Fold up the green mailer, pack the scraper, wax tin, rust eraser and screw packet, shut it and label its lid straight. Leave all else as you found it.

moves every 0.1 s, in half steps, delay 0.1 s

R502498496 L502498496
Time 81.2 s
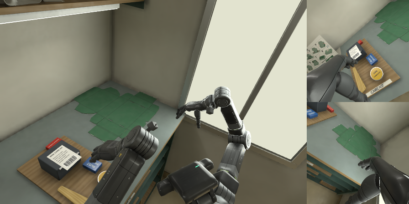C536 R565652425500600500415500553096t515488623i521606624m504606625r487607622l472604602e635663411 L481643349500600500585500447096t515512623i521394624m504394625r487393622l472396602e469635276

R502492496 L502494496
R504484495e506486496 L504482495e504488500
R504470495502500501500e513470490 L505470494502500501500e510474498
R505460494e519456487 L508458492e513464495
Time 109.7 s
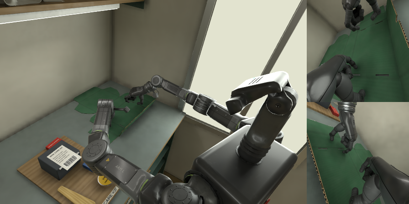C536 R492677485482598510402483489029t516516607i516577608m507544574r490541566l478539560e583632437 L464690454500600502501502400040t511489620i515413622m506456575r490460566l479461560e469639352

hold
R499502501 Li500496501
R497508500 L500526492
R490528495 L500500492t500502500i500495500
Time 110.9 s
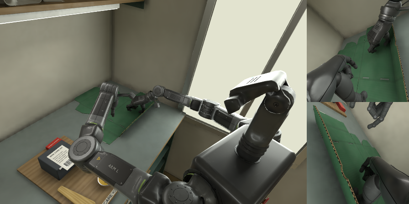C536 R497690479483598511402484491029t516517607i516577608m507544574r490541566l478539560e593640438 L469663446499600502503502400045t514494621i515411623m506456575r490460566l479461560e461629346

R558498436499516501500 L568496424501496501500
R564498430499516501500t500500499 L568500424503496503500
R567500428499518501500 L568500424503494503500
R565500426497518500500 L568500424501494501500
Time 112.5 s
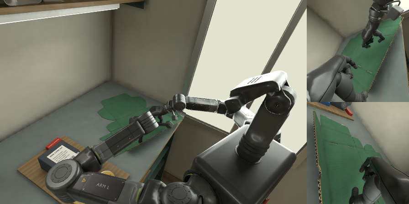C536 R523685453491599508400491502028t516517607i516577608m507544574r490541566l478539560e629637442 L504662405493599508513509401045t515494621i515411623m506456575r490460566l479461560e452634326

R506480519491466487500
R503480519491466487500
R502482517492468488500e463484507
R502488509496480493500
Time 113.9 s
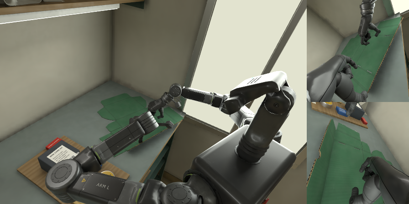C536 R525682457500600500403500477028t516517607i516577608m507544574r490541566l478539560e622633444 L504662405493599508513509401045t515494621i515411623m506456575r490460566l479461560e452634326

hold
R494502514500496500500t499497502i499503502 L499512501500502500500
R489506526500492500500t499492509i499508510 L498530504
R489514524500492500500t499489514i499511514 L495550507500502500500
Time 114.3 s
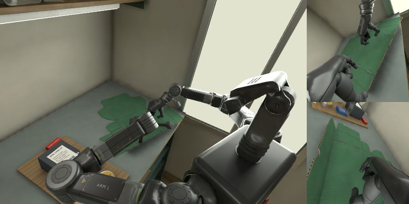C536 R524682459500600500403500475031t516515608i516579609m507544574r490541566l478539560e621633444 L504663405493599508512509401045t515494621i515411623m506456575r490460566l479461560e452634325

R495520510t499493511 L495560510500504500500
R501526499 L494564508
R503530497t499500501 L494560508
R501532499t500500501 L493560510
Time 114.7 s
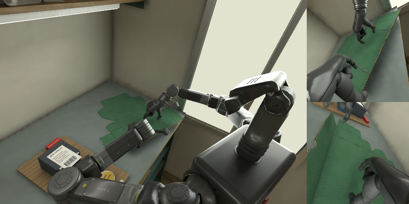C536 R523687461500600500404500472045t515507621i515588622m507544574r490541566l478539560e618635443 L503675407493600507510508401045t515494621i515411623m506456575r490460566l479461560e453640323

R500530500t500499500 L491552511e506518492
R500524500 L485526516
R503528497t498499500 L478496523
Rt497500501 L472478534500504500500
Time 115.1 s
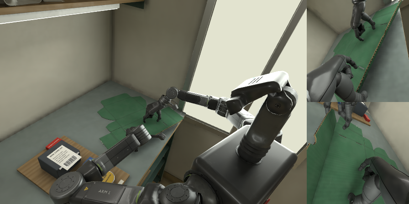C536 R523690461500600501404500473046t515505621i515588622m507544574r490541566l478539560e617637443 L500683410493599508510508401045t515494621i515411623m506456575r490460566l479461560e454644322

R504528499 L469474543
Ri501501501 L471476551500506500500t501500500
Rt497500500 L481482559500506500500
L495484559500508500500
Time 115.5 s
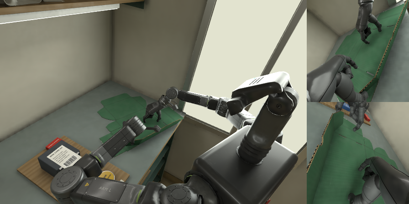C536 R523690461500600501404500473045t515505622i515587622m507544574r490541566l478539560e617637443 L495679418494599508507508401046t516495621i515411623m506456575r490460566l479461560e454641325

Rt497501500 L509486560500508500500
Rt496502500 L522488553501508501500
Ri501502501 L533492548501506501500
Rt496503499 L545496534499506501500e521494546
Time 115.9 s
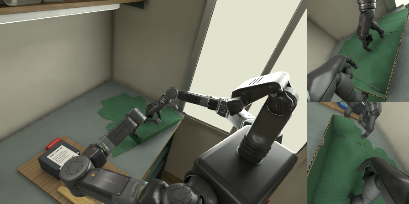C536 R523690461500600501404500473045t515505621i515588622m507544574r490541566l478539560e617637443 L498676429493599508502508400047t516495621i515411623m506456575r490460566l479461560e457639334

L553498525499508501500t500498499e521494540
Rt496503499 L555502515500508500500t500497499e519500532
Rt496503499 L546506509500506500500t499496499
Rt496504499 L515506513499510499500t499496499
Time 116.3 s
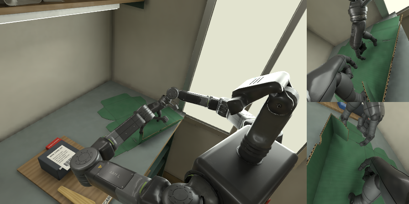C536 R523690461499600501404499473045t515506621i515589623m507544574r490541566l478539560e618637443 L508676433493599508497508400045t514493621i515411623m506456575r490460566l479461560e462639342

L479502525497514500500t499496499
Rt498504499 L448498538496520498500t499497499
Rt498505499 L435498544496524498500t499497500
L422498542499528499500t501502501
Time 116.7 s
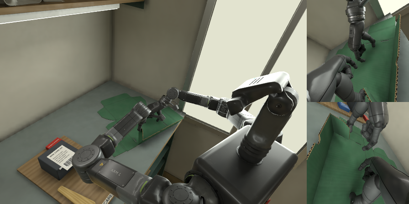C536 R523690461498600501404498473042t513509620i515589622m507544574r490541566l478539560e618637443 L504677438494600506486505401040t513489619i515411623m506456575r490460566l479461560e463638344

Rt499503500 L414504533503530500500t502505502
Ri500501500 L405514515510528502500t502506502
L400522497515526502500
L399528487518526502500
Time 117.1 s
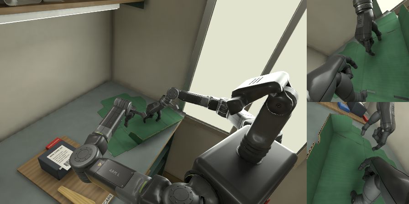C536 R523690461498600500404498473039t512512619i516589622m507544574r490541566l478539560e618638443 L488678444495599510467508406045t514494622i515411623m506456575r490460566l479461560e461636343

L396528484520526504500t499500500
Rt499500500i500500501 L400528486520526504500t499500500
L406526486517524504500
Rt499499500i500500501 L440518490511516503500t501500500
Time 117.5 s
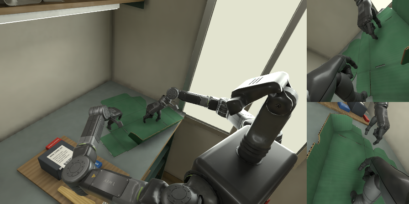C536 R523690461498600501404498473040t512512620i515588622m507544574r490541566l478539560e618637443 L468684442497597524451520415046t514494622i515411623m506456575r490460566l479461560e459641335

hold
R503528497 L496500501501502501500
hold
hold
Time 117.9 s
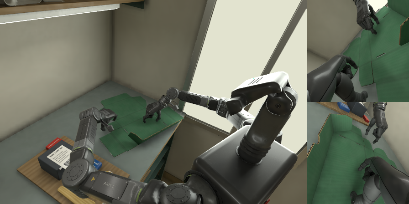C536 R523690461498600500404498473040t512511619i515587622m507544574r490541566l478539560e618638443 L463685442498596528447522418046t515494622i515411623m506456575r490460566l479461560e459643334

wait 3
Ri499502501 L498502504
hold
hold
Ri500503501
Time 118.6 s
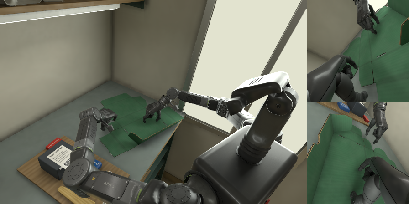C536 R523690461498600500404498473040t511510619i515587622m507544574r490541566l478539560e618638443 L463685442498596527447522418046t515494622i515411623m506456575r490460566l479461560e459643335

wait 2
Ri500504501 L499504501t500497496i500506492
L499510501t501491488i501511485
L499512501t501488491i500508496m500500499
L499512501t501485497i501512499m500500497r500500498l500500498
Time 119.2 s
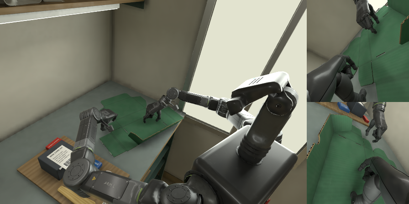C536 R523690461497600500404497473040t512511619i515587623m507544574r490541566l478539560e618638443 L463686442498596527447522418034t515488614i516421612m506456575r490460566l479461560e459644335

Ri500504500 L499512501t500500496i500501496m500500499r500500501l500501500
L499516501t500501494i500498493m500500501r500500501l500500501
Ri500505500 L500528503t500504494i500496495r500500501l500500501e504506504
L504538504t500498500i500502499m500500501r500500499
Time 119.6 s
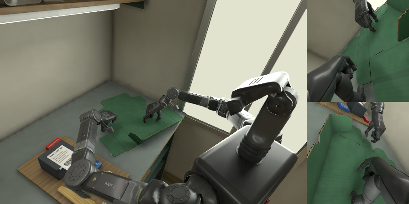C536 R523690461497600500404498473040t512511619i515588622m507544574r490541566l478539560e618638443 L463689442498596527447522418028t516483608i516423608m506456574r490460566l479461560e460645335

L509532510t501487497i502514495m500500497r500500497l500500497
L515514516t500500499i500500499m500500501r499500500l501500500
L518512516t501503499m500500501r500500501l500500501
L518510516t502505500i499492502
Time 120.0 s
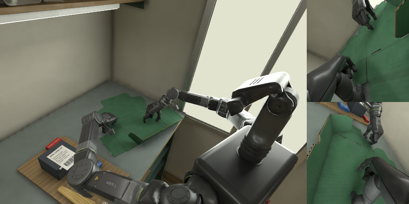C536 R523690461497600501404498473040t511511619i515588622m507544574r490541566l478539560e618638443 L464693444497596527447522418024t514481606i517429606m506457574r490460565l479461559e461646337

L515512513t503502500
L518512513
Ri500506500
Lt504499499
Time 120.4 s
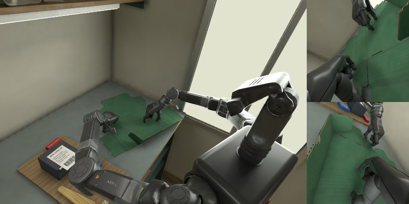C536 R523690461498600501404498473040t511510619i515587622m507544574r490541566l478539560e618638443 L465692445496596527447521418031t514486607i516423607m506456574r490460566l478461560e462646338

L511508509t505498499
Ri501506501 L508502506t505497499
L507496505
Rt500501501 L508488503t506496498
